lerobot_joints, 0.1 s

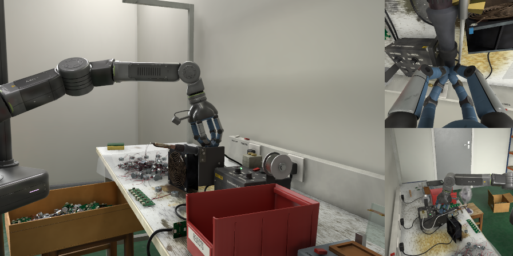R joints 111 -65 111 52 -124 -72 113, 561 455 164, 30 8 -95, 0 100 9, 1, tips 0 -9 144, 9 1 145, -1 9 145, -10 0 145. Camera 921 -576 349, -38 92 -12, 92 39 1
{"j1.pos": 110.8, "j2.pos": -65.5, "j3.pos": 111.4, "j4.pos": 52.3, "j5.pos": -124.0, "j6.pos": -71.6, "j7.pos": 113.0, "grip.pos": 1, "thumb_x.pos": 0.0, "thumb_y.pos": -8.7, "thumb_z.pos": 144.2, "index_x.pos": 8.7, "index_y.pos": 1.1, "index_z.pos": 144.5, "middle_x.pos": -1.3, "middle_y.pos": 8.6, "middle_z.pos": 144.6, "ring_x.pos": -10.4, "ring_y.pos": -0.4, "ring_z.pos": 145.0}

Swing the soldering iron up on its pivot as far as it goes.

{"j1.pos": 111.0, "j2.pos": -63.5, "j3.pos": 109.9, "j4.pos": 50.3, "j5.pos": -124.3, "j6.pos": -74.9, "j7.pos": 113.5, "grip.pos": 3, "thumb_x.pos": 0.0, "thumb_y.pos": -11.7, "thumb_z.pos": 145.6, "index_x.pos": 11.1, "index_y.pos": 0.1, "index_z.pos": 145.5, "middle_x.pos": -0.3, "middle_y.pos": 11.1, "middle_z.pos": 145.6, "ring_x.pos": -11.4, "ring_y.pos": -0.4, "ring_z.pos": 145.5}
